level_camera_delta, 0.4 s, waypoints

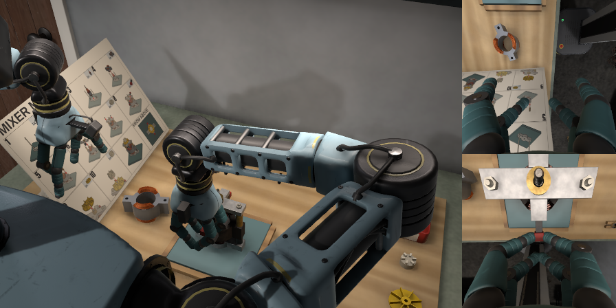R -67 646 544, 0 100 0, 92 0 -39, 8, tips 18 -12 129, 19 12 130, -19 5 130, -19 -5 130. L -314 569 654, 1 100 -1, -39 0 -92, 112, tips 19 64 132, 19 -71 129, -19 -24 131, -19 24 131. Base. Camera 780, -1 64 77, 100 1 0

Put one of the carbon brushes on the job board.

R542499457500500500492t500518491i500472483m500474482r500526482 L500500500500500500500t500500500i500500500m500500501r500500500 B500500500
